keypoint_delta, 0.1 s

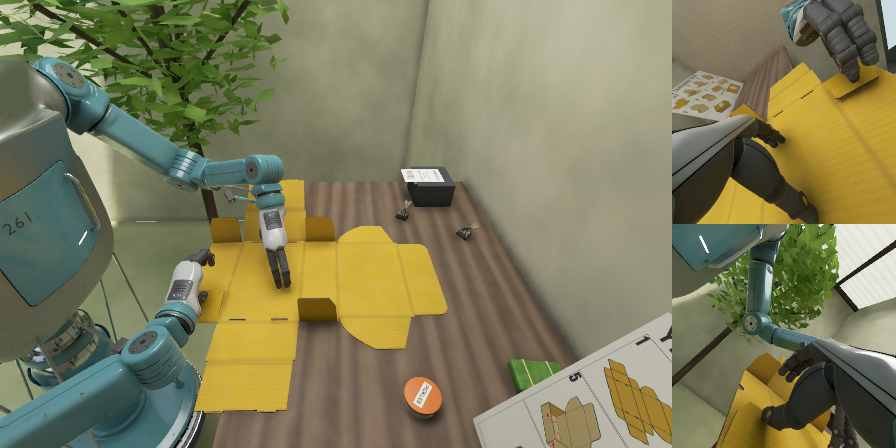R -271 517 487, 2 69 72, 2 -72 69, 50, tips 15 15 125, 21 81 126, 4 81 126. L -133 547 556, 2 100 -2, -33 2 94, 96, tips 16 9 124, 21 -101 125, 4 -105 125. Base. Camera 562, 1 60 80, 100 -1 0

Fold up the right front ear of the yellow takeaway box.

R499483490500503496500497502t500499500i500501500m500500500 L500516500500498491490503518t498490502i500500500m501510502 B500500500
